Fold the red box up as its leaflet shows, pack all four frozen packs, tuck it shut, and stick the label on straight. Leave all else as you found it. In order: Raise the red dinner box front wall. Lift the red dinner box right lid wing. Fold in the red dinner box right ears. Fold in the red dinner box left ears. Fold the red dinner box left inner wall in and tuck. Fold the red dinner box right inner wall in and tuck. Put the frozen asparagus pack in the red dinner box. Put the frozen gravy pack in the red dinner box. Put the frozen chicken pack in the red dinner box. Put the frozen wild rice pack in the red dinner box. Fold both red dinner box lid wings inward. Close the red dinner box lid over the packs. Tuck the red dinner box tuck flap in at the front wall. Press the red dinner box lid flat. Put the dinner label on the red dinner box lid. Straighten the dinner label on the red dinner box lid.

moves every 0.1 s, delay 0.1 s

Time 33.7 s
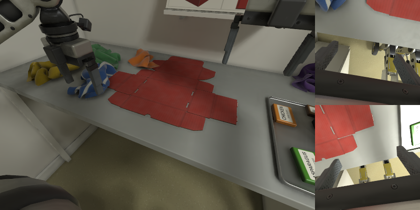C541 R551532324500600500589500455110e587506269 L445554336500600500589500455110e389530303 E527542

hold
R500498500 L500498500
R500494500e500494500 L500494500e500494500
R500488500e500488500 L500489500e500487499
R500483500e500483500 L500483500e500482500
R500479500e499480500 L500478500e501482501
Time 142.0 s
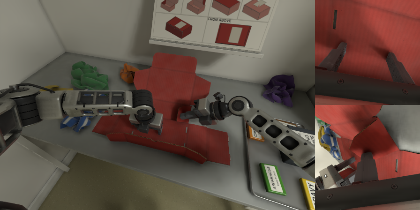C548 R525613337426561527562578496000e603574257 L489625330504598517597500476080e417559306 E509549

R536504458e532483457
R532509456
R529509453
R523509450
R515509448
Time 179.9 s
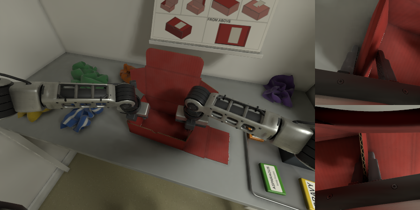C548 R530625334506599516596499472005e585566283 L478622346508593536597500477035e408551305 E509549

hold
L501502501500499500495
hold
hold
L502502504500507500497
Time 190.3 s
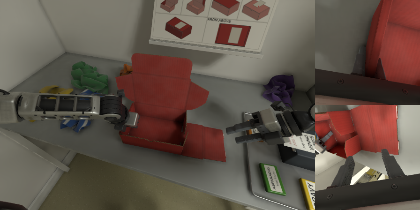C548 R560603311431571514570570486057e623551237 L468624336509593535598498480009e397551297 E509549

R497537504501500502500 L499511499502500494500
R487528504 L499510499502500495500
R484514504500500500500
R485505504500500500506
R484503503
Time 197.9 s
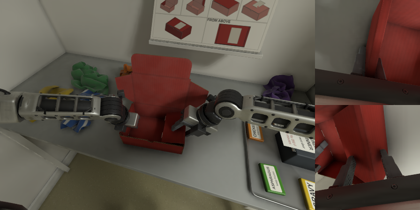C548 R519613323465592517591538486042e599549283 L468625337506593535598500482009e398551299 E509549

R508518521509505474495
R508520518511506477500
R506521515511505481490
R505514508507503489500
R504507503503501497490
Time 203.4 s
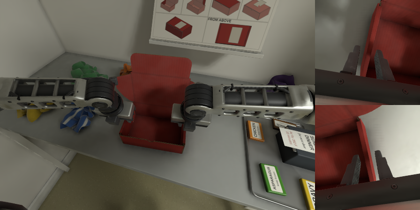C548 R524602323505596527598500483030e591541291 L465602330505596528599500483030e393541297 E509549

R522467482488500502500 L478466497491509500500
R534473480489500502529 L470472504495516497507
R539475478489500502500e535482474 L467474506497520495500
R537477479490500502500 L467474507498520495506
R523486487493500501500 L467474507498520495500
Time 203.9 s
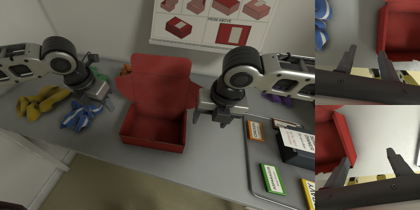C548 R541586313501600508598500483073e607532280 L450586331516598516590493457050e380532283 E509549

L469476506498519495500
L481486504499512497500
L494497501
hold
L500501500500500500500
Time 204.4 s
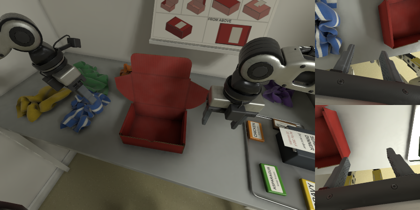C548 R543585312501600505598500483073e608531279 L441579332523597511580488441050e376529277 E509549

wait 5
L500501500
hold
hold
R501500500
hold
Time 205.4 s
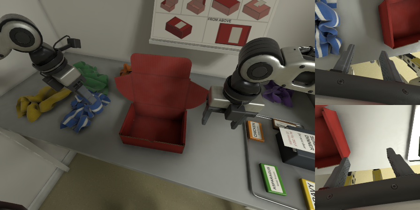C548 R543585312501600505598500483073e608531279 L441579332523597510580487441050e376529276 E509549

E491500
E467500
E435500
E407500
E396500
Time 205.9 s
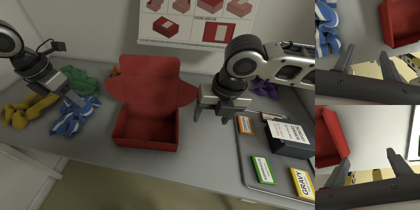C548 R529585318500600505600500499073e599531297 L425579321521597514589487455050e371529255 E499549

E406500
E434500
hold
hold
hold
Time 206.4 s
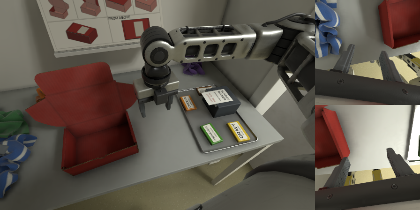C548 R494585324498600505592500539073e566531331 L397579286514597521599487494050e373529204 E476549

hold
hold
hold
R527507501
R554514503499500500500
R565516503498501500500
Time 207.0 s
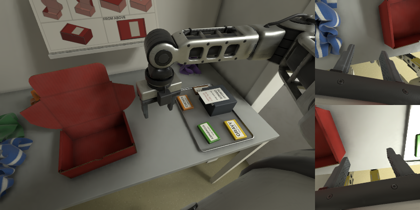C548 R505588324498600504592500539073e578532327 L397579285514597521599487494050e373529203 E476549

R564515503
R563515503498500499500
R563515504498500499500
R564515504499501499500
R559514503499501499500
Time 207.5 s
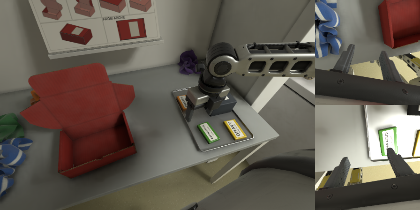C548 R540597327499600501593501538073e608530303 L397579285514597521599487494050e373529203 E476549

R536509502
R512503501
hold
hold
hold
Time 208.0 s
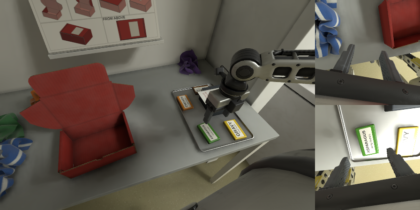C548 R549599327499600500593500538073e613528295 L397579285514597521599487494050e373529203 E476549

hold
hold
R499499501 L500499499
hold
L500500500
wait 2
R500515499
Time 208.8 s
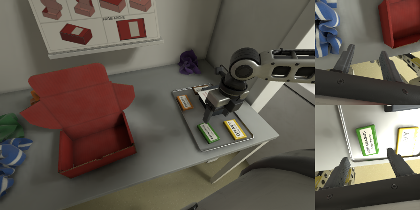C548 R549599327499600501593500538073e612528296 L397579285514597521599487494050e373529203 E476549

R501530499499501499500
R502535499
R501533500
R500530499
R500526499
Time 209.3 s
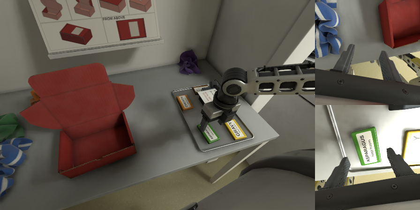C548 R550616327501600499593500537073e609532300 L397579285514597521599487494050e373529203 E476549

R500525500
R500523500
R500514500
hold
R500500500
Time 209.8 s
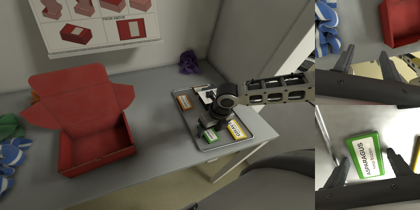C548 R550625327500600500593500537073e607535303 L397579285514597521599487494050e373529203 E476549

R500500500500500500467
hold
hold
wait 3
R500496500
R500479500
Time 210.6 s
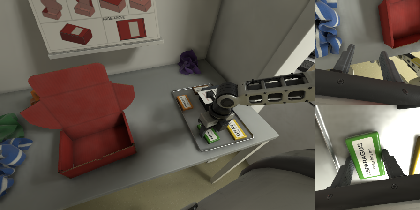C548 R550625327500600499593500537054e608535303 L397579285514597521599487494050e373529203 E476549

R500460500
R500452500
R500455500
R500473500
R500491500
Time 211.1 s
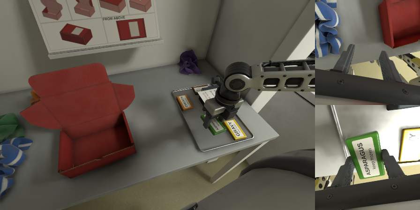C548 R550604327500600500593500537054e612529297 L397579285514597521599487494050e373529203 E476549

hold
hold
R477489497
R453480494501500501500e477505534
R442484493
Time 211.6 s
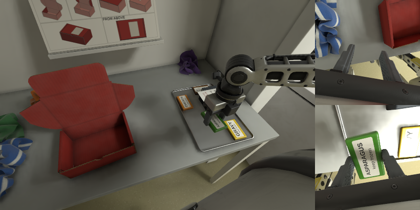C548 R542600326500600500593500537054e607530304 L397579285513597521599488494050e372529203 E476549

R441492493500499500500
R441498492
R440499493
R438498493
R438498492
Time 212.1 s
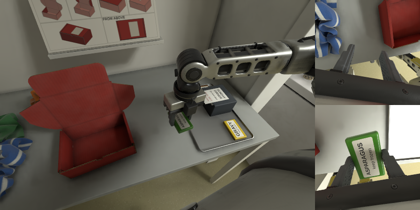C548 R510597322500600500593500537054e578536326 L397579285513597521599488494050e373529203 E476549

R438499491500499501500e436506520
R438500491e436502514
R435500490
R431501489
R426502488
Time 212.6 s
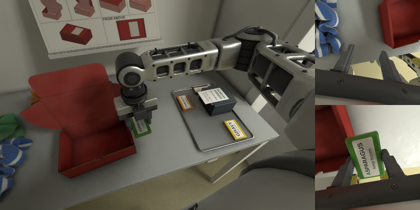C548 R475597317500600500592500538054e541539332 L397579285513597521599488494050e373529203 E476549

R424504487501499501500
R429506488
R439508489500499501500e442501474
R458511493
R476517497
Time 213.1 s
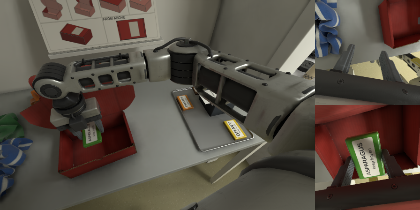C548 R438600310501600500592499539054e508541320 L397579285513597521599488494050e373529203 E476549

R490538500
R497555501
R500546501
R501527501
R501517501
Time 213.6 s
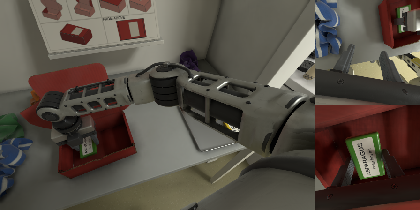C548 R434620309500600500592500539054e505552315 L397579285514597521599487494050e373529203 E476549

R500514501
R500509501
R500503500500500500515e499498500
R500500500500500500510
hold
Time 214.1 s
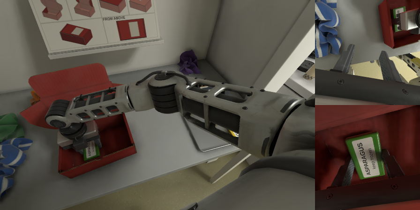C548 R434625309500600500592500539064e504553314 L397579285514597521599487494050e373529203 E476549

hold
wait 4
R501500499
hold
hold
hold
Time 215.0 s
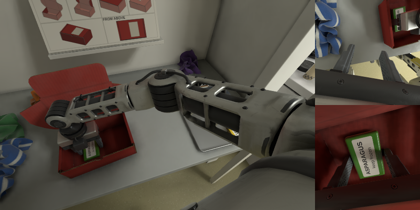C548 R434625309500600500592500539064e504553314 L397579285514597521599487494050e373529203 E476549

R500478500
R500457500
R500448500
R504452500e505475512
R525466504500501500500e524481521
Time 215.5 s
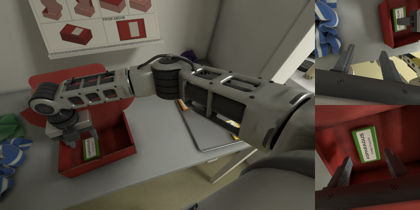C548 R435605309499600500592500539064e506543319 L397579285514597521599487494050e373529203 E476549

R547482509500502499500
R558490511500502499500
R559491510500502500500
R560492510499502500500
R560494510499503499500e560493511
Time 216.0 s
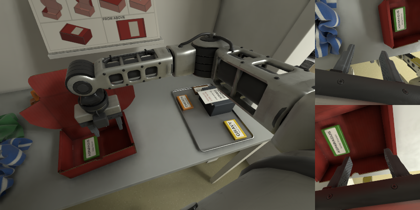C548 R464597315499600501593501536064e535540331 L397579285514597521599487494050e373529203 E476549

R560497509
R559499509500502499500
R560500509499502499500
R560500509499502499500
R560501508500502499500
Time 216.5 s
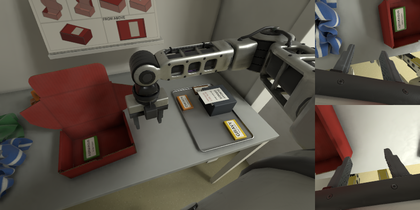C548 R496596320500600500595500532064e568537330 L397579285514597521599487494050e373529203 E476549

R560501508500502499500
R560501508500502499500
R560501508499502500500
R560502508499502500500
R559502508500502499500
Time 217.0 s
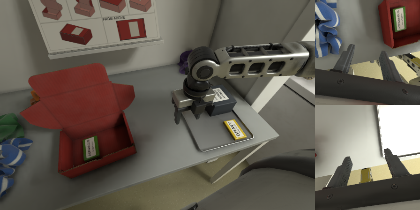C548 R529597325499600500596501528064e600533312 L397579285514597521599487494050e373529203 E476549

R559502508500502499500
R559501507500502500500
R559502507500502500500
R560502507500502499500e521489456
R560503507500502499500
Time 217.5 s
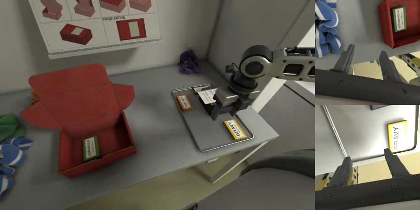C548 R562597329500600500597500525064e617525286 L397579285514597521599487494050e373529203 E476549

R555503507
R534502503500501500500
R511501501
R500500500500500499500
hold
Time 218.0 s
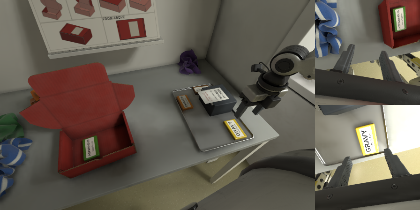C548 R578598331500600500597500523064e620522276 L397579285514597521599487494050e373529203 E476549

R500502500
R500515500
R500529501
R501534501
R501533501
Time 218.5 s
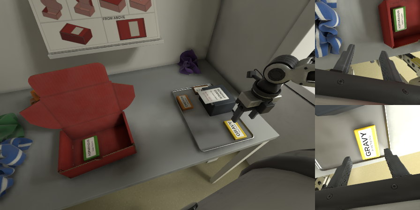C548 R578608331500600500597500523064e619523280 L397579285514597521599487494050e373529203 E476549

R501530500
R500527500
R500525500
R500523500
R500514500
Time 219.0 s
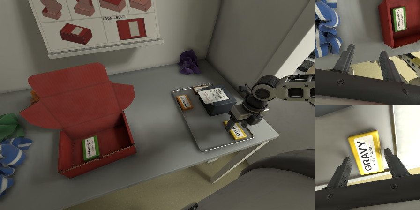C548 R578624331500600500597500523064e616526288 L397579285514597521599487494050e373529203 E476549

R500504500
hold
R500499500500501500476
R500500500
hold
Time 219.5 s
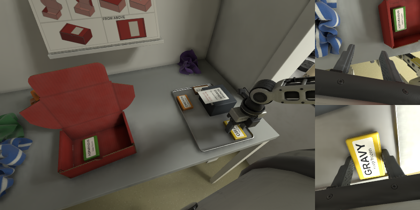C548 R578625331500600500598500522054e616526288 L397579285514597521599487494050e373529203 E476549

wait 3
R500497500
R500479500
R500460500
R500452500e508494477
R499455500
